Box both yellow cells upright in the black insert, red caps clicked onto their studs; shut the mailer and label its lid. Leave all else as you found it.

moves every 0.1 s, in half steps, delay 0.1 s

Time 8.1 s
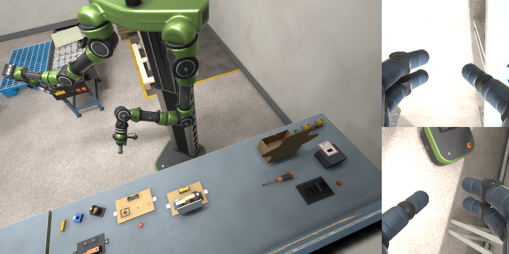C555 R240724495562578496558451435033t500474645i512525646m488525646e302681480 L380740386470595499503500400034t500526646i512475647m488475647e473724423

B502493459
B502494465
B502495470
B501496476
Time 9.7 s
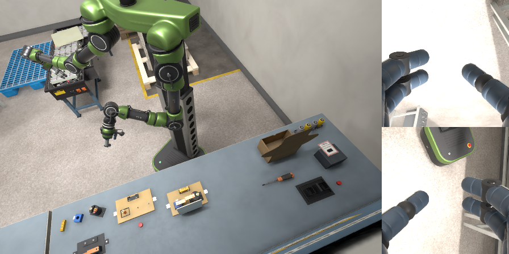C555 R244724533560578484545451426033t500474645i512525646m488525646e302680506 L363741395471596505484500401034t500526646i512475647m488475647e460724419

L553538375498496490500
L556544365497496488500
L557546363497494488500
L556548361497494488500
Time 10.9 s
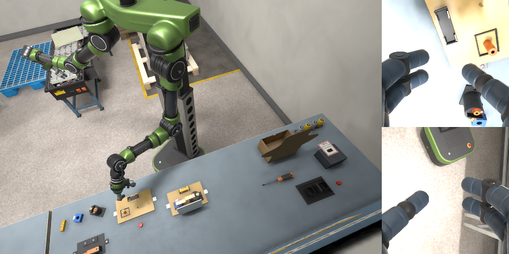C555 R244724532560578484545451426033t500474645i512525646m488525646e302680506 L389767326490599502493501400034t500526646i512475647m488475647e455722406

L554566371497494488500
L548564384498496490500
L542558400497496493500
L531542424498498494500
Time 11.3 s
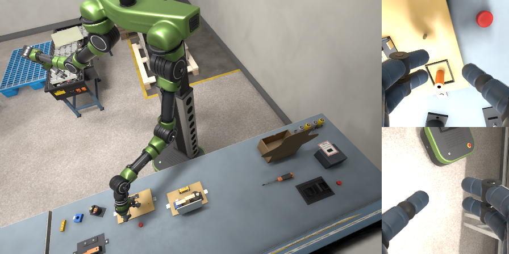C555 R244724532560578484545451426033t500474645i512525646m488525646e302680506 L398779304497600501496501400034t500526646i512475647m488475647e449718392

L520528450498498494500
L511514474
hold
hold
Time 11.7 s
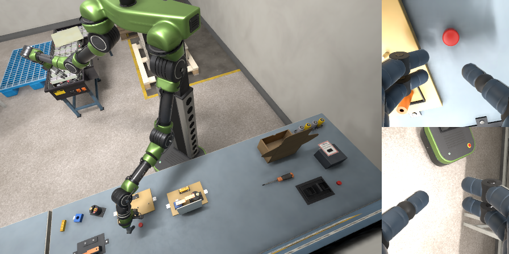C555 R244724532560578484545451426033t500474645i512525646m488525646e302680506 L402785293500600501497501400034t500526646i512475647m488475647e446715384

hold
hold
L506510499
L511522500
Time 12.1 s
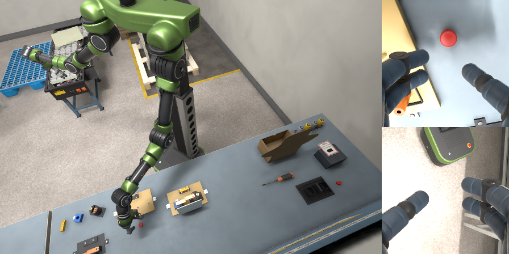C555 R244724533560578484545451426033t500474645i512525646m488525646e302680506 L402785293500600500498500400034t500526646i512475647m488475647e446714384

L518542497
L524558496499500503500
L523560497
L516550497
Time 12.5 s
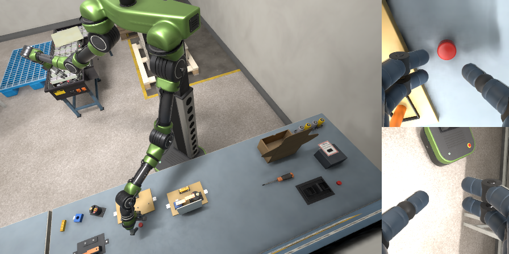C555 R244724532560578484545451426033t500474645i512525646m488525646e302680506 L405793292500600500498500400034t500526646i512475647m488475647e447714383

L510538498
L506530499
hold
hold
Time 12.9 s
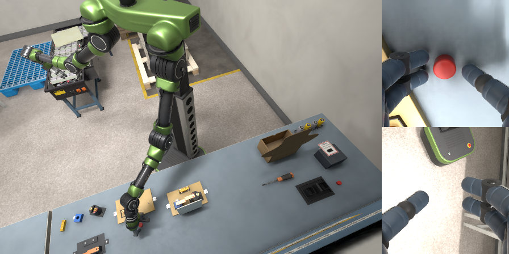C555 R244724532560578484545451426033t500474645i512525646m488525646e302680506 L406800292500600500498500400034t500526646i512475647m488475647e446713381

L503504501
Lt500496500i500505500m500505500
Lt500495500m500506500
Lt500495500i500506500
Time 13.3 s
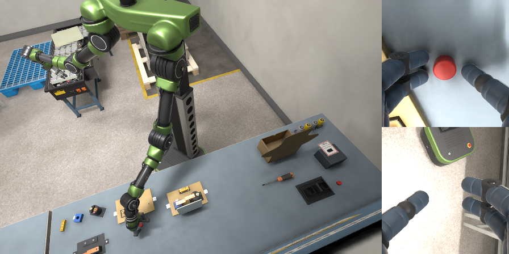C555 R244724533560578484545451426033t500474645i512525646m488525646e302680506 L406800292499600500498500400032t500524646i512476647m488476647e446713380

Lt500495500i500506500m500506500
Lt500495500i500506500m500507500
Lt500495500i500507499m500507499
Lt500495500i500507499m500508499
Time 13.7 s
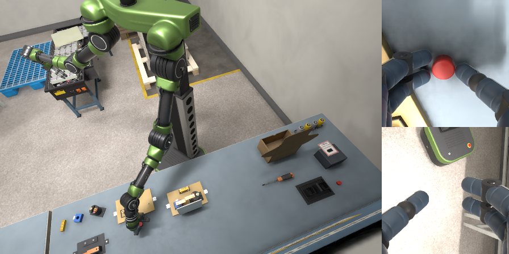C555 R244724533560578484545451426033t500474645i512525646m488525646e302680506 L406800292500600500498500400023t500518646i512480647m488477648e446713380

Lt500495500i500506500
Lt500500499i500501500
hold
Lt500497499i500504499m500502499
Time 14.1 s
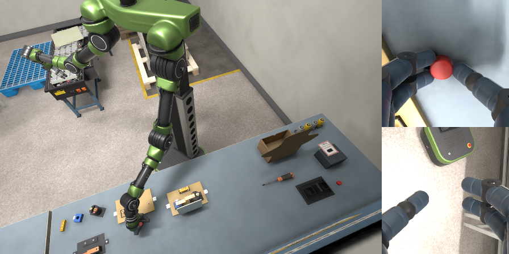C555 R244724533560578484545451426033t500474645i512525646m488525646e302680506 L406800292499600500498500400018t500516646i512481647m488482647e446713380

Lt500492498i500506498m500503498
Lt500489497i500509498m500505498
Li500510497m500507498
Lm500508498
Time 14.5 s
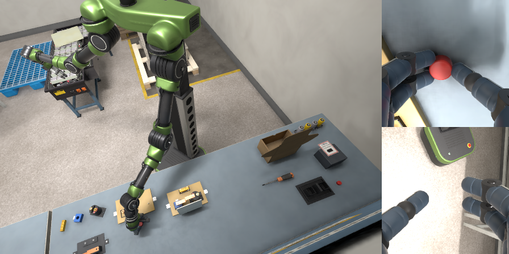C555 R244724533560578484545451426033t500474645i512525646m488525646e302680506 L406800292500600500498500400015t500514645i512481647m488482647e446713380

hold
hold
R502500490502500504500t500504500i500496500m500496500 L504492500
R500502480501502508500 L504478500
R494504461502504514500t500502500i500499500m500499500 L504452498
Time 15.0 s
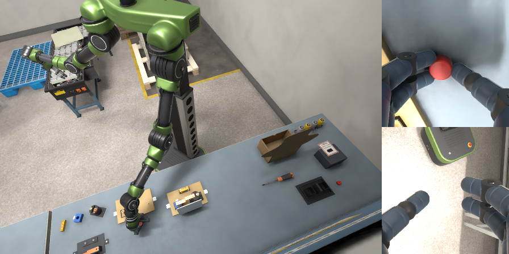C555 R244724532559579485546451425030t500476645i512523646m488523646e302681506 L407800292500600500498500400015t500514645i512482647m488482647e446713380

R490506446502506521500t500507498i500495499m500495499 L502428504
R484514422504506531500t500501500i500498500m500498500 L494410522501500502500
R480518402506508539500t500506498i500495499m500495499 L485400546504502505500
R477522384506508545500t500498501i500501501m500501501 L476404576506502508500
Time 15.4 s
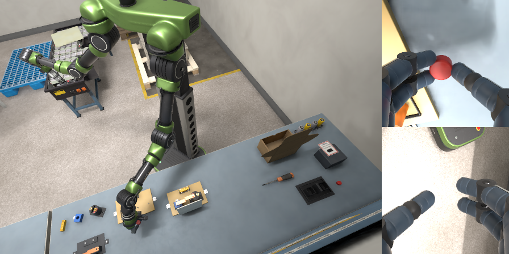C555 R241726521547587485549460423022t500480644i512519646m488519646e306687501 L406787294499600500498500400015t500514645i512482647m488482647e448715385

R475524374505506548500i500501501m500501501 L468410598507502510500
R475524374504504550500 L464422615508502509500
R475522380503502549500 L460432626508502509500
R480518398500502541500 L458442631509500511500
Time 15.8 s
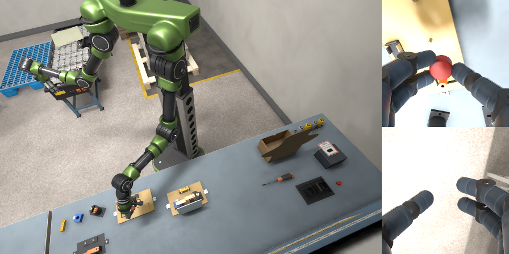C555 R235731500520597487556478420024t500479645i512520647m488520647e315699490 L400772310494600503496503400015t500514645i512482647m488482647e452720396

R484516418500500535500 L457450634509500511500
R489512444499500524500 L458456637509500511500
R495506463500500515500 L458460637511502511500
R498500481499500509500 L459462639511502511500
